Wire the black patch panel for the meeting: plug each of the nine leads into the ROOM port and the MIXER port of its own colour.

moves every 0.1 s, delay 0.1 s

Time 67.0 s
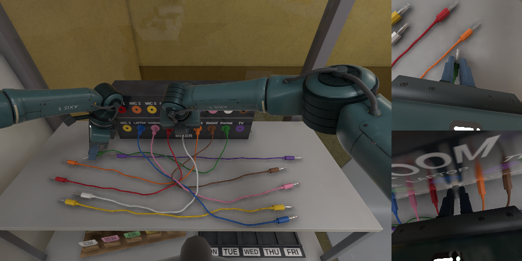C542 R489613368500588547600500500012e553543308 L416620347456588480459500591012e404546297 E500541

hold
hold
L500506500
L500512500500500500510
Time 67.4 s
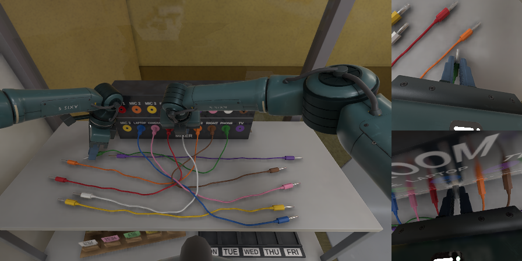C542 R489613368500588547600500500012e553543308 L416620347456588480459500591012e404546297 E500541

hold
L500503500
hold
hold
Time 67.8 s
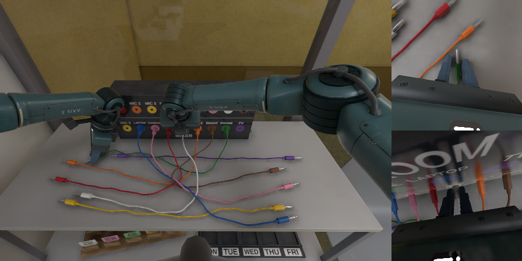C542 R489613368500588547600500500012e554543308 L416624347456588480459500591022e405548298 E500541

L500499500
L500496500
L500489500
L500483500
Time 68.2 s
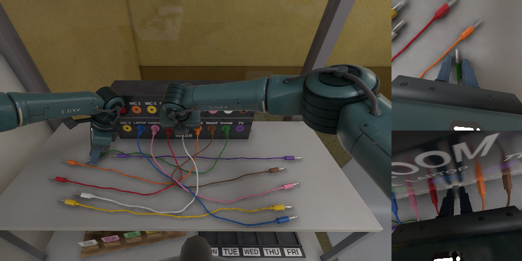C542 R489613368500588548600500500012e554543308 L416622347456588480459500591022e405547298 E500541

L500487499
hold
L500499500
hold
hold
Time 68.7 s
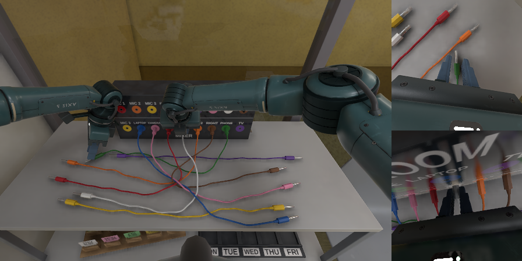C542 R489613368500588548600500500012e554543308 L416618347456588480459500591022e404545297 E500541

L501500500502498498500
L502501501504497495500
L502501502507495491500
L502501502508493489500
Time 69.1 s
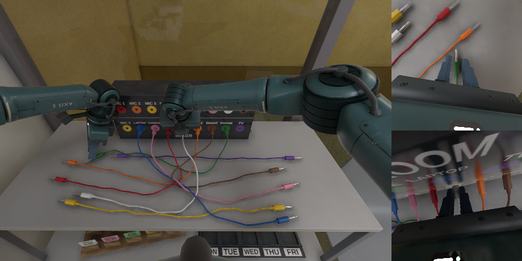C542 R489613368500588548600500500012e553543308 L417619347463592484455498589022e401545295 E500541

L503501502509492487500
L504501502509492487500
L504501502509492488500
L503501502509492488500
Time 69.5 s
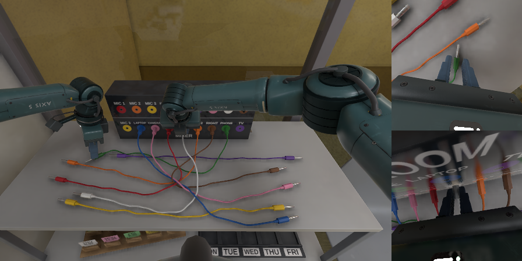C542 R489613368500588548600500500012e554543308 L418619348480598492446496584022e395545291 E500541

L502500502508494490500
L502500502505496493500
L501500501503498496500
hold
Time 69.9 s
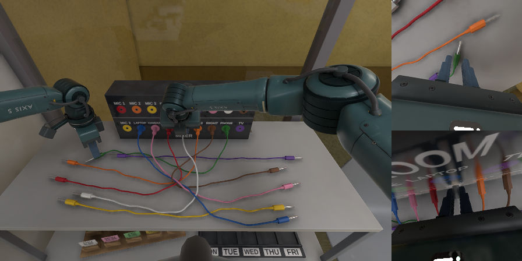C542 R489613368500588548600500500012e554543308 L419619349493600500438495579022e389546285 E500541

L500500500500500500500
hold
hold
L500502500500499500500e502497503
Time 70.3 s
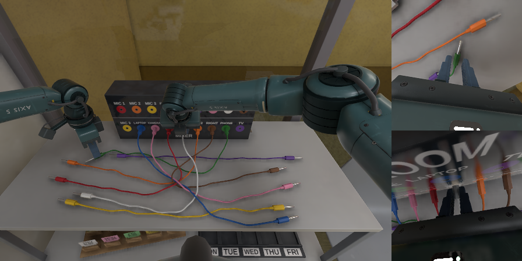C542 R489613368500588548600500500012e553543308 L419619349493600501438495578022e388546285 E500541

L500505501
L500506501500499500500
L500506500
L500505500
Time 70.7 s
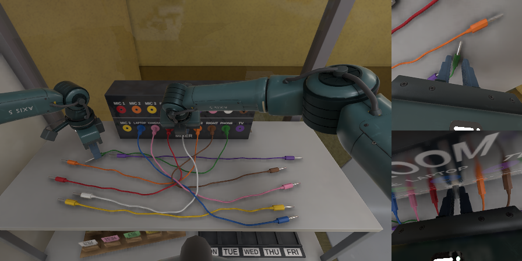C542 R489613368500588548600500500012e554543308 L419621349493600501437495578022e389546285 E500541

L500506500
L500506500
L500506500
L500505500
